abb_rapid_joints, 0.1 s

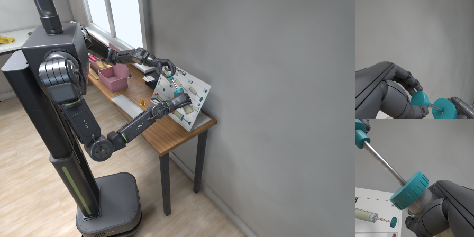R joints 6 17 -25 104 -13 -15 61, 569 -65 1104, 63 56 -54, 73 -17 67, 0, tips 13 31 101, 17 47 103, 4 35 98, -10 41 101, -23 54 91. L joints 29 41 -44 124 21 -36 74, 506 24 1210, 26 -77 -59, -90 2 -43, 22, tips 13 -20 104, 21 -53 106, 5 -56 105, -8 -34 52, -17 -33 47. Torso joints 929. Base. Camera 283 -918 1725, 21 74 -64, 96 -27 0
T_ROB_R: MoveAbsJ [6.2,16.6,-24.9,103.8,-12.7,-15.4,61.2], vmax, fine, tool0;
T_ROB_R: g_MoveTo 0.0;
T_ROB_R: Set_thumb [13.4,30.9,101.3];
T_ROB_R: Set_index [16.8,47.0,103.0];
T_ROB_R: Set_middle [4.2,34.9,98.2];
T_ROB_R: Set_ring [-10.2,41.4,100.7];
T_ROB_R: Set_little [-23.4,53.8,91.3];
T_ROB_L: MoveAbsJ [28.8,40.6,-43.6,124.2,21.2,-36.4,74.1], vmax, fine, tool0;
T_ROB_L: g_MoveTo 22.5;
T_ROB_L: Set_thumb [13.0,-19.7,104.5];
T_ROB_L: Set_index [20.6,-53.4,105.7];
T_ROB_L: Set_middle [5.4,-56.1,105.0];
T_ROB_L: Set_ring [-8.3,-33.6,52.1];
T_ROB_L: Set_little [-17.4,-33.0,47.1];
Set_torso [928.6];
Set_base [0.0,0.0,0.0];

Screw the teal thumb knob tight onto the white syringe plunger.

T_ROB_R: MoveAbsJ [6.3,16.8,-25.0,103.9,-12.6,-15.6,61.2], vmax, fine, tool0;
T_ROB_R: Set_thumb [13.4,51.3,92.7];
T_ROB_R: Set_index [17.4,38.2,100.7];
T_ROB_R: Set_middle [4.2,32.9,97.4];
T_ROB_R: Set_ring [-9.8,39.7,99.9];
T_ROB_R: Set_little [-22.9,52.3,91.3];
T_ROB_L: MoveAbsJ [43.6,50.1,-62.0,116.0,28.1,-6.5,55.7], vmax, fine, tool0;
T_ROB_L: g_MoveTo 7.4;
T_ROB_L: Set_thumb [14.0,-39.7,99.5];
T_ROB_L: Set_index [19.0,-44.0,102.9];
T_ROB_L: Set_middle [4.4,-46.1,102.0];
T_ROB_L: Set_ring [-8.3,-33.7,50.7];
T_ROB_L: Set_little [-17.4,-32.9,45.8];
Set_base [-0.3,0.1,0.0];
